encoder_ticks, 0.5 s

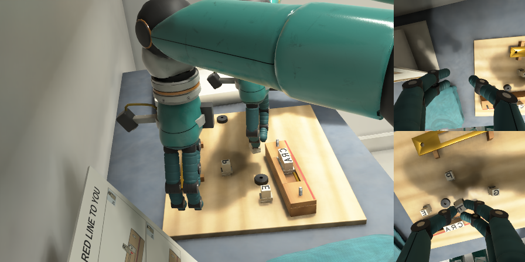R joints 126 49 -83 99 -78 85 -5, 493 -39 88, 1 -1 -100, -14 -99 0, 6, tips 0 -12 145, 12 15 147, -12 8 145. L joints 135 61 -97 81 -68 87 -46, 585 183 145, 0 3 -100, -3 -100 -3, 33, tips 0 26 146, 12 -25 147, -12 -24 146. Torso joints 365. Base. Camera 485 659 526, 15 -85 -51, -99 -10 -11
3481,2604,1099,3173,1165,3018,1989,6,0,-12,145,12,15,147,-12,8,145,3588,2737,939,2973,1270,3042,1528,33,0,26,146,12,-25,147,-12,-24,146,365,0,0,2048

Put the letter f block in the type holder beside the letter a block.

3573,2542,1038,3175,1248,2992,2753,0,0,-7,144,12,8,145,-12,8,145,3592,2739,940,2974,1270,3045,1529,33,0,26,146,12,-25,147,-12,-24,146,363,0,0,2048
